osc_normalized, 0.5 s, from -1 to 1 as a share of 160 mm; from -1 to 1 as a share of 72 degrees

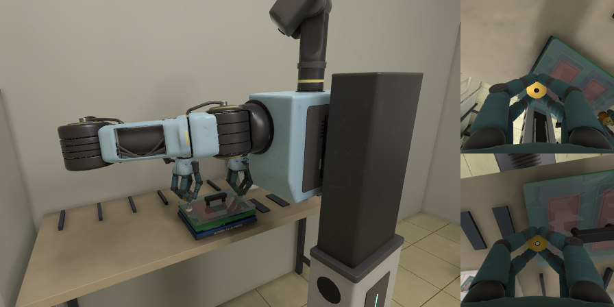R 326 4 889, 1 0 -100, 24 97 0, 0, tips 19 -6 130, 19 8 131, -19 9 131, -19 -8 130. L 354 201 911, 0 0 -100, 38 -92 0, 0, tips 19 7 130, 19 -8 130, -19 -11 131, -19 12 130. Base. Camera -348 529 1267, 78 -56 -27, -59 -81 -1

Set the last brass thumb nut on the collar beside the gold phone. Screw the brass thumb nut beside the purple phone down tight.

[0.000, 0.000, 0.000, 0.000, 0.000, 0.000, 1.00, 0.000, 0.000, 0.000, 0.000, 0.000, 0.000, 0.000, 0.000, 0.000, 0.000, 0.000, 0.000, -0.003, 0.001, -0.044, 0.000, 0.000, 0.000, 1.00, 0.000, 0.000, 0.000, 0.000, 0.000, 0.000, 0.000, 0.000, 0.000, 0.000, 0.000, 0.000, 0.000, 0.000, 0.000]
